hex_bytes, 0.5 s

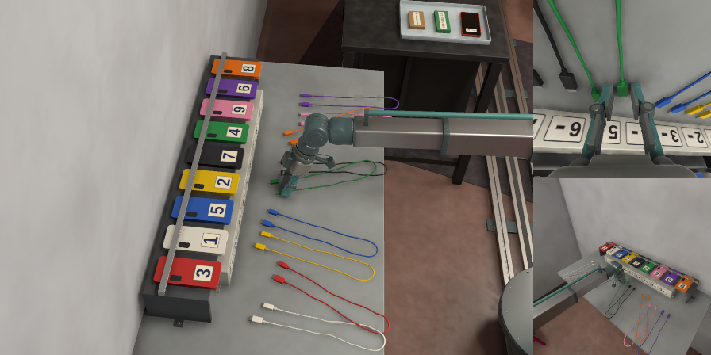R 56 1410 1212, -34 94 -6, 19 0 -98, 24. Base. Camera 1434, 0 75 66, 100 0 0

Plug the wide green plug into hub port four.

8057FE812800800800FF0800800800
